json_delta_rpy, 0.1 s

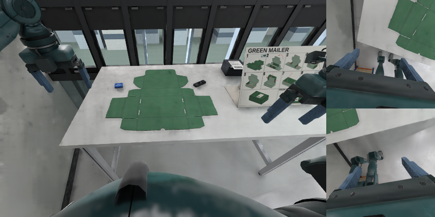R 270 -376 245, 3 14 -99, -10 -99 -14, 110. L 506 230 256, 0 0 -100, 0 -100 0, 110. Base. Head -10 46. Camera 108 -14 515, 68 -12 -72, -17 -99 0

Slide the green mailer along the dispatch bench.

{"right": {"position": {"x": 10.9, "y": 13.2, "z": 0.8}, "rotation": {"roll": 5.3, "pitch": 0.0, "yaw": -3.9}}}
